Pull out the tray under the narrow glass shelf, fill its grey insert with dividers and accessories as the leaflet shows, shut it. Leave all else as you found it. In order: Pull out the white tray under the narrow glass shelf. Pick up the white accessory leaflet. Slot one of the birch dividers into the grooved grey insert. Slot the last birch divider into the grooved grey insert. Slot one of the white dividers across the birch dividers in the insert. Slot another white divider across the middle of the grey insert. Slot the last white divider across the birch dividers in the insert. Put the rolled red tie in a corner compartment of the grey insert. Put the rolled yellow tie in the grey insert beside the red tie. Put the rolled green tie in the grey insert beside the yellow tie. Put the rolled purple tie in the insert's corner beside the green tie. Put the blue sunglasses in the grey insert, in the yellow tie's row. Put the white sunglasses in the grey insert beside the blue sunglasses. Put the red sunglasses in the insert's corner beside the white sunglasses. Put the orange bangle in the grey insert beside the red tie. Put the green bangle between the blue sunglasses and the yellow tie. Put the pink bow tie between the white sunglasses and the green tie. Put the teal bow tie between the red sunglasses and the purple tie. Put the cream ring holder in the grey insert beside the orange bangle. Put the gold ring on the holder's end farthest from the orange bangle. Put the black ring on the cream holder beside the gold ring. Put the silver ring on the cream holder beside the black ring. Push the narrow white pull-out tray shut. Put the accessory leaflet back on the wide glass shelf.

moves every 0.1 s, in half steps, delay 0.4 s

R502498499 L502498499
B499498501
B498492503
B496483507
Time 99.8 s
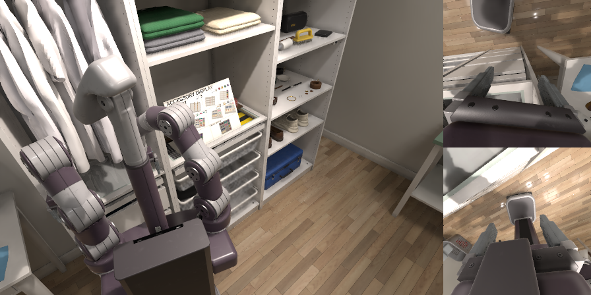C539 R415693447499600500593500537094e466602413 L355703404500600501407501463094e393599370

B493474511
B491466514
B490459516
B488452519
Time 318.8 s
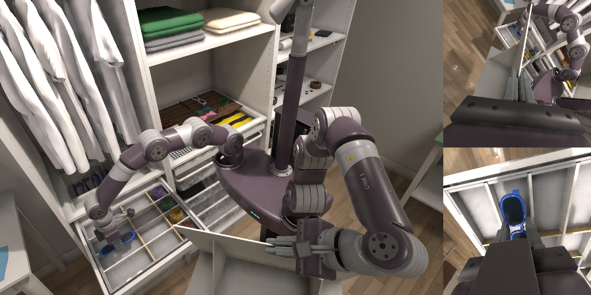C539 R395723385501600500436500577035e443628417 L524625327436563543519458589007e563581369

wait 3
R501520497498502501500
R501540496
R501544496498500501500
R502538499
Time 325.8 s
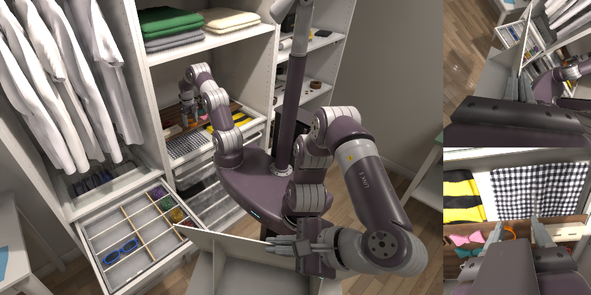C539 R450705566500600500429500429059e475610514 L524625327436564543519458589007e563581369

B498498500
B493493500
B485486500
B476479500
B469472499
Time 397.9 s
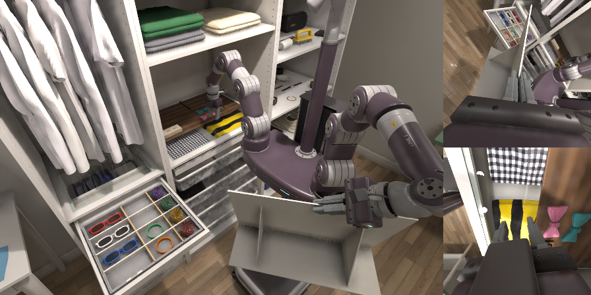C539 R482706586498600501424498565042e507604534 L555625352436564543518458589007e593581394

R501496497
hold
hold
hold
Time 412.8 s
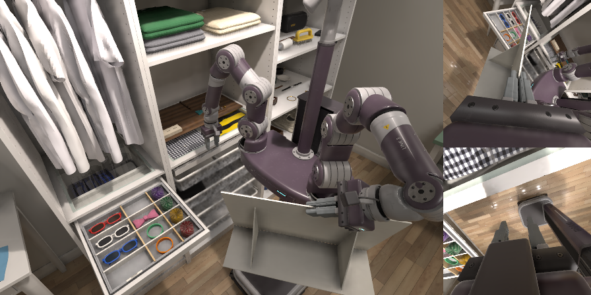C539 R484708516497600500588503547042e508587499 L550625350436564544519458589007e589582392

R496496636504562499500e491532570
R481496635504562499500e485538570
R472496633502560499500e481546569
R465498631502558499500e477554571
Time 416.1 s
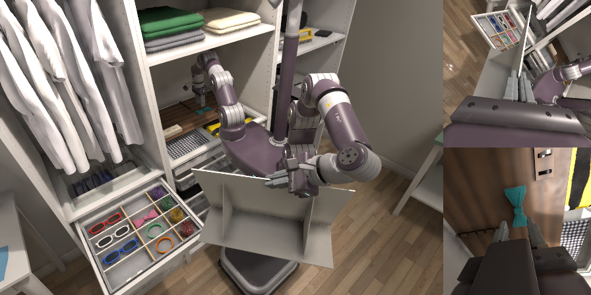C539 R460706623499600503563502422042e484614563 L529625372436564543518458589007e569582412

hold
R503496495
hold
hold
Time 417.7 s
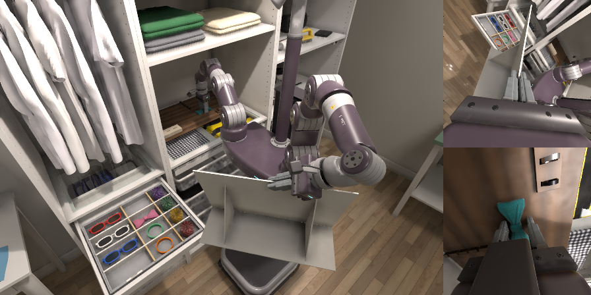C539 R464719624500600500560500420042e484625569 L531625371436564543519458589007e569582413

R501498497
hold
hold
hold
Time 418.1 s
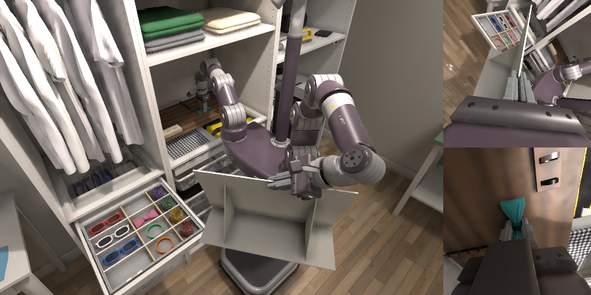C539 R464719624500600500560500420019e484625569 L531625371436564543519458589007e569582413

R501498497500500500494
hold
hold
R501498496
hold
R501498497
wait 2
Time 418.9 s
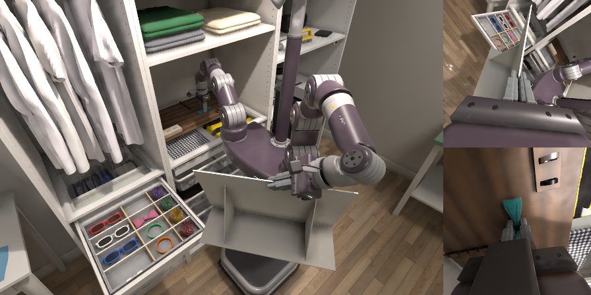C539 R464719624500600500560500420016e484625569 L531625371436564543519458589007e569582413

hold
R501476497
R502452493
R508432479
R512428467
R510450474
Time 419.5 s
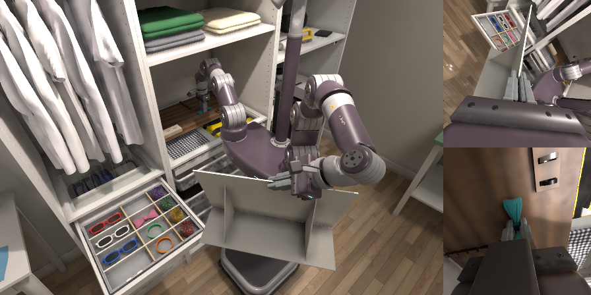C539 R464719623500600500560500420016e484625569 L531625371436564543519458589007e569582413

hold
hold
hold
hold
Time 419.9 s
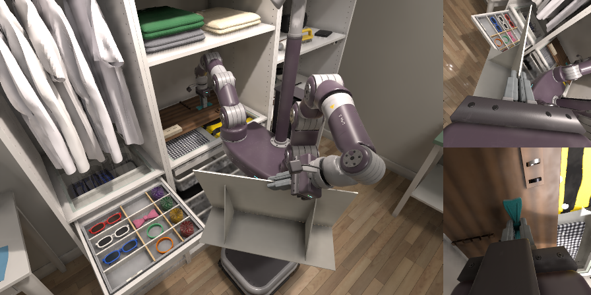C539 R465707620500600500560501420016e486614564 L531625371436564543519458589007e569582413

hold
B506506500
B516516500
B527527500
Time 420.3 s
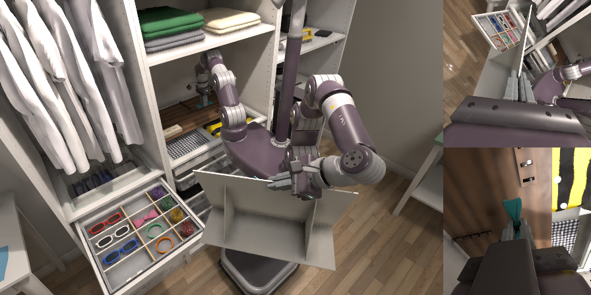C539 R466705619500600500560500420016e486613563 L531625371436564543519458589007e569582413

B535534500
B539539499
B540539499
B536536500
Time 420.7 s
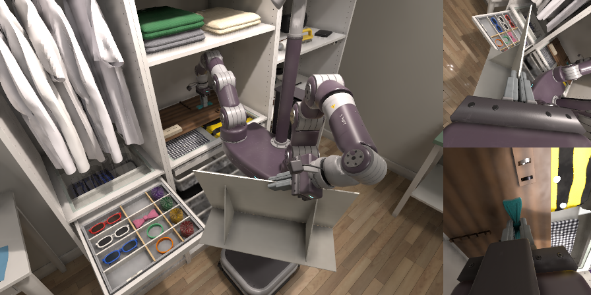C539 R466706614500600499560499420016e486612554 L530624367436564543519459589007e569582403

B529529500
B518518500
B508507500
hold
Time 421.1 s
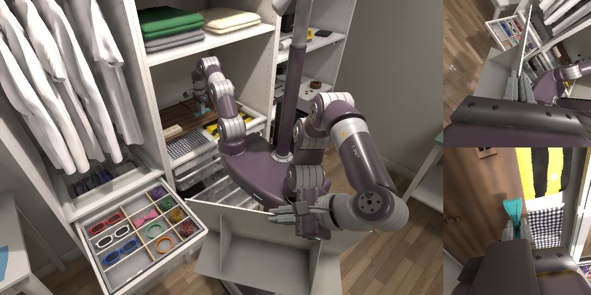C539 R463704588500600500560500420016e483613531 L527626340436563544519458589007e566582381

hold
hold
hold
hold
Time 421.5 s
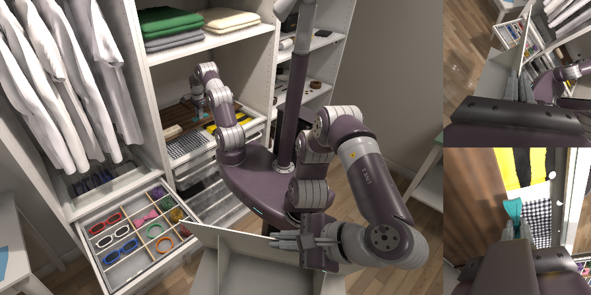C539 R462704579500600501560500420016e483613524 L526626330436563544519458589007e565582374

hold
hold
hold
hold
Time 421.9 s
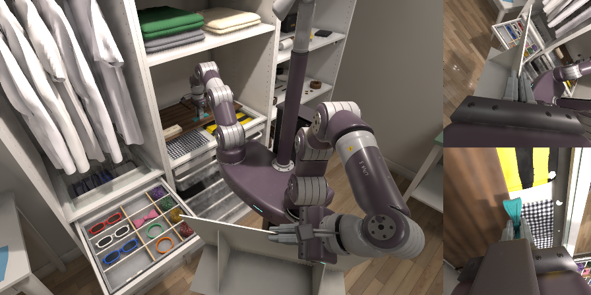C539 R462705581500600500560500420016e482613525 L526625333436564543519458589007e565582374

R538498454
R573498407
R590496387
R591498386497498499500
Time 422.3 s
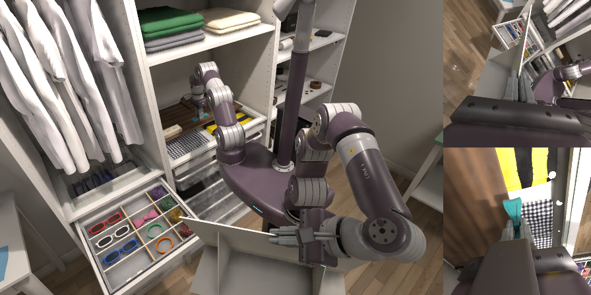C539 R462705581500600500560500420016e482613525 L526625333436564543519458589007e565582374

R585502386497498499500
R574502384
R552504376497498499500
R527504367
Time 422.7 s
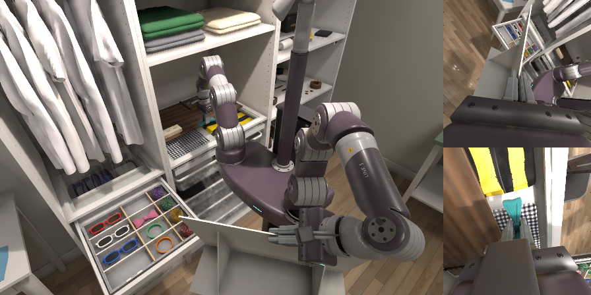C539 R474705566499600501560501420016e489602516 L526625332436563543519458589007e565582374

R483506371
R442508380
R417510392498498501500
R405508400
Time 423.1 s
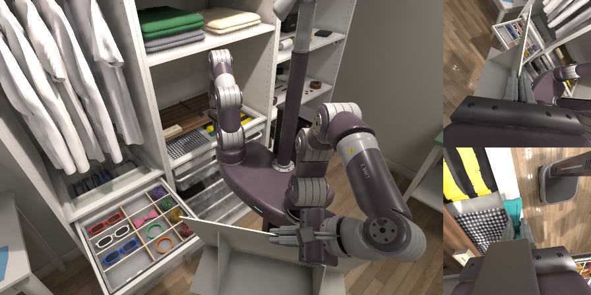C539 R490707537499600501561501421016e498590497 L527625333436564543519458589007e565582374

R406508398
R411508392497498503500
R415508387
R419510385
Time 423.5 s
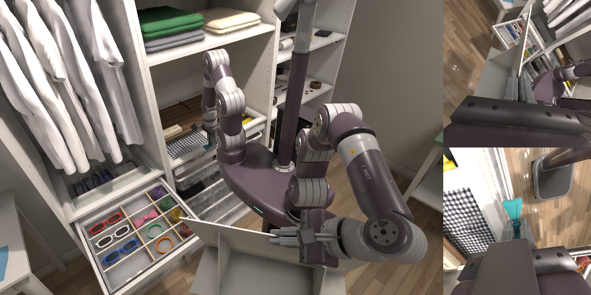C539 R480708515501600501561500421016e493588488 L527625332436563543519458589007e565582374

R418510388
R412512392
R404514399496498501500
R398514405
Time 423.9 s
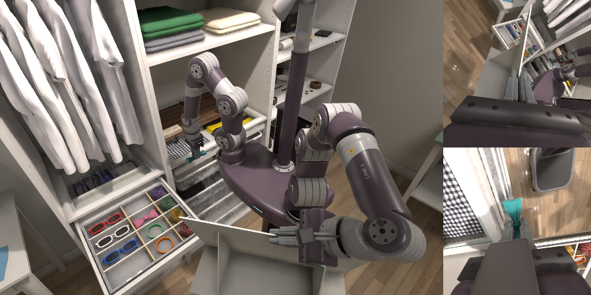C539 R460710493501600502562501422016e482588478 L526625332436563543519458589007e565582374

R391516411
R388518419
R382518422497498503500
R382520427
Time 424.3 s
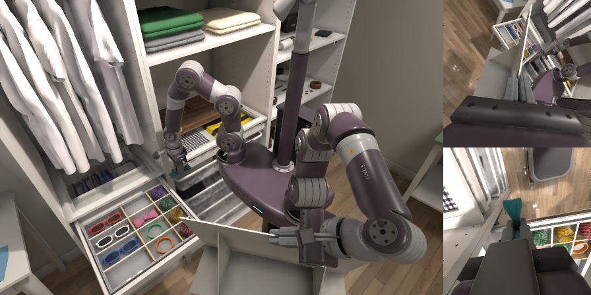C539 R442713470501600501563501422016e469592467 L526625332436563543519458589007e565582374

R390520433
R403522441
R437524461
R469524483
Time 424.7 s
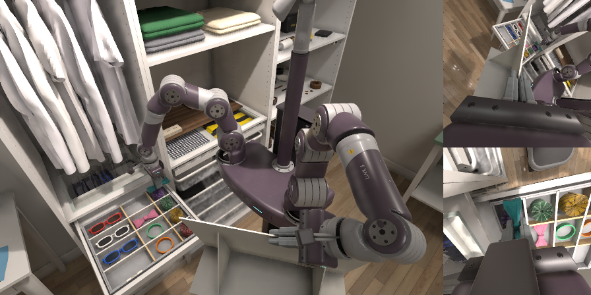C539 R418717452501600500563500423016e455601457 L526625332436564543519458589007e565582374

R490514495
R500502500501500502500
hold
R502498499
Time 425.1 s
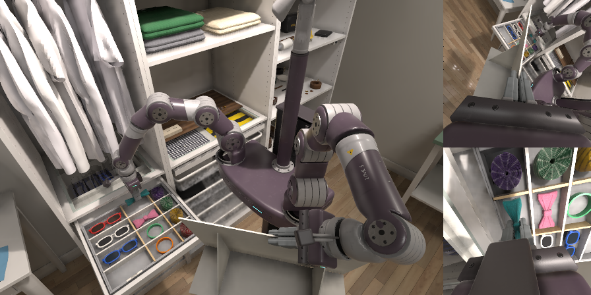C539 R398722440501600500564499423016e444613450 L526625332436564543519458589007e565582374

hold
hold
hold
hold
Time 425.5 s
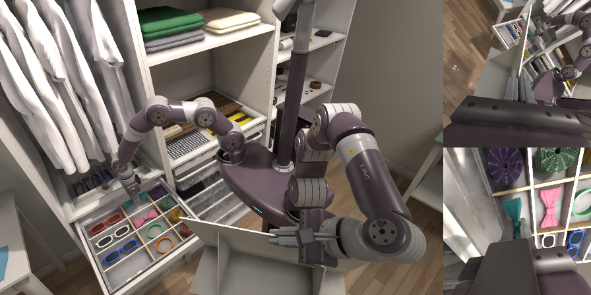C539 R397724440500600500564500423016e443615449 L526625332436564543519458589007e565582374

R501498504
R502498506
hold
R503498501
hold
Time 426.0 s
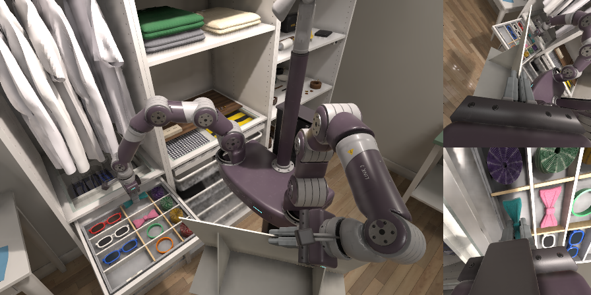C539 R397724440500600500564500423016e443615449 L526625332436564543519458589007e565582374

hold
R502520499
R502542499
R502546499
R503538501
R503534501499498503500
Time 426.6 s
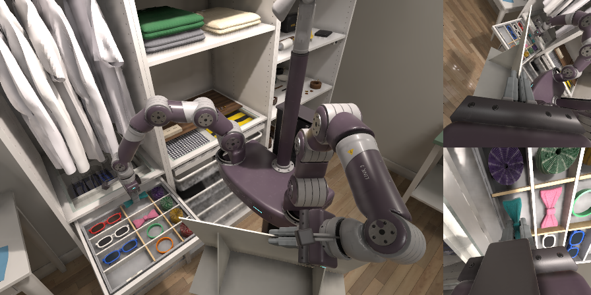C539 R397724440500600500564500423016e443615450 L526625332436564543519458589007e565582374

R503530501
R503518501
hold
hold
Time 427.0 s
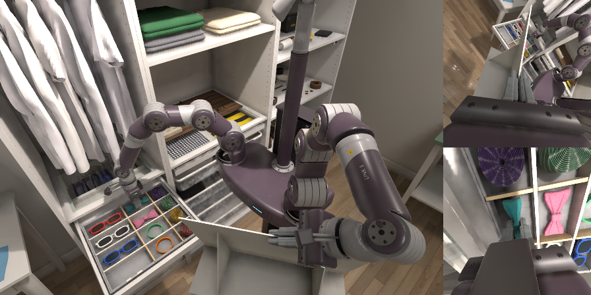C539 R397733440500600500564500423016e440621449 L526625332436564543519458589007e565582374

hold
hold
R503506501500500500514
hold
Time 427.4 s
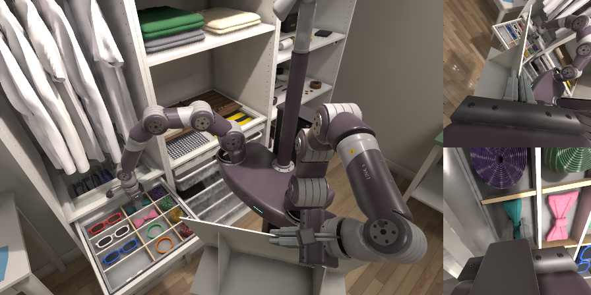C539 R397736440499600500564500423016e438624449 L526625332436563543519458589007e565582374

hold
hold
R500500500500500500500
hold
hold
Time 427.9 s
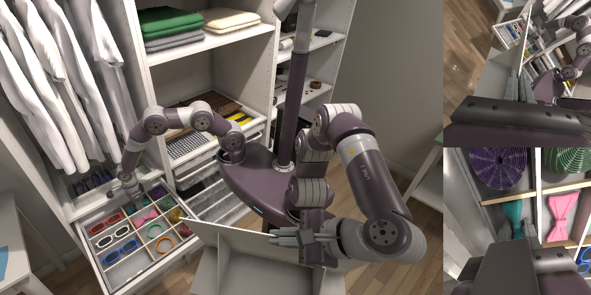C539 R397737440499600500564500423030e438625449 L526625332436563543519458589007e565582374

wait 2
R501458502
R503418503
R521404512
R544414526
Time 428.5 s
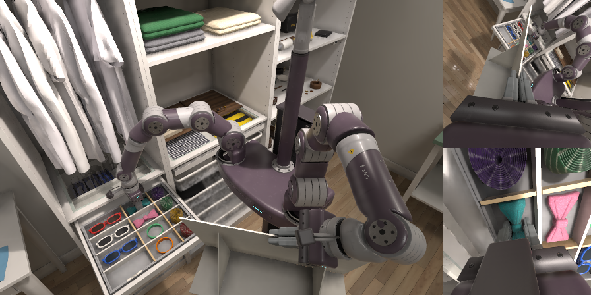C539 R397737440499600500564500423030e438625448 L526625332436564543519458589007e565582374

R574440546
R600466562502500499500
R613478571
R616480572
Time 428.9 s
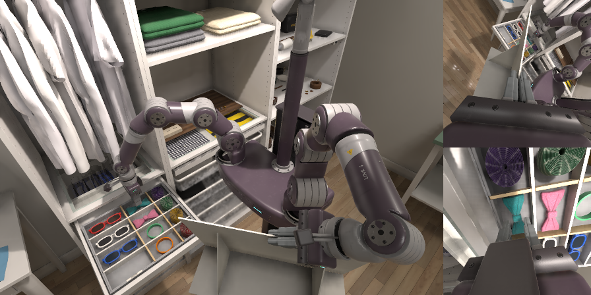C539 R400722441499600500564501423030e446610451 L526625332436564543519458589007e565582374

R613480575502500499500
R608480581502502499540
R604480586502502499540
R597482593504500499527
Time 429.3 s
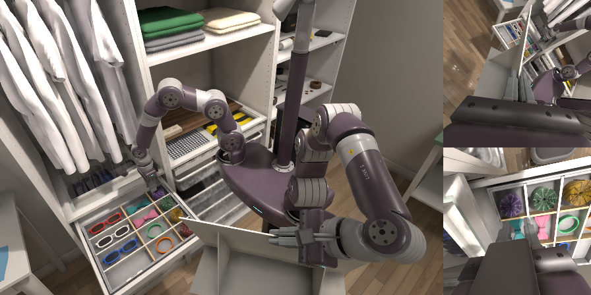C539 R421715454498600500564501423030e460598459 L526625332436564543519458589007e565582374

R587482600
R573482609
R551484618
R528486625504500499500
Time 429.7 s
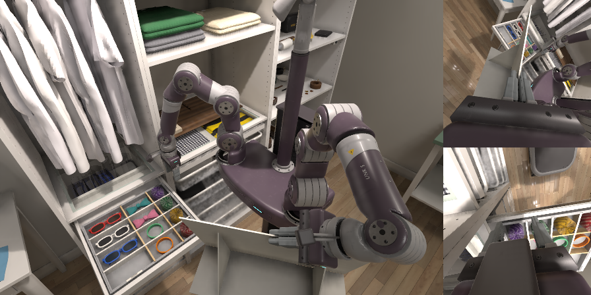C539 R443711471496600501564503423072e475590469 L526625332436563543519458589007e565582374

R496488632
R470492629
R448494624506500498500
R432494616506502500500
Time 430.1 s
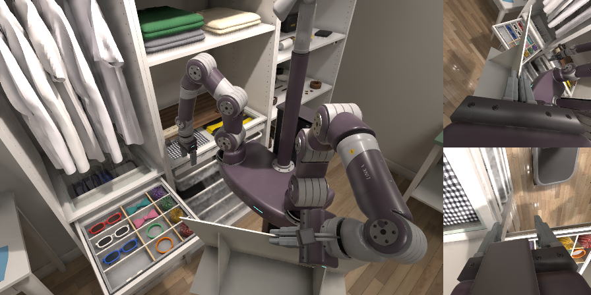C539 R456708495496600501564503423072e482588480 L527625332436563543519458589007e565582374

R424496609
R419496606
R417496607
R416496605505500503500
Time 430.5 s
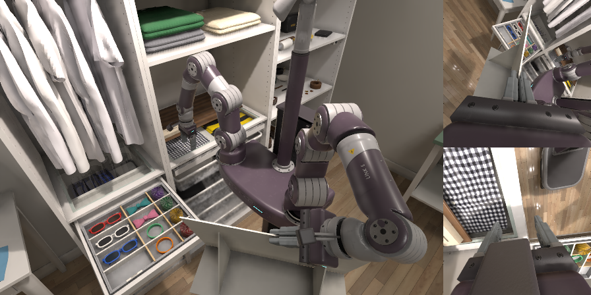C539 R450706519497600502564504423072e479591490 L527625332436564543519458589007e565582374

R416496605
R422496597503500503500
R452498560
R484498522
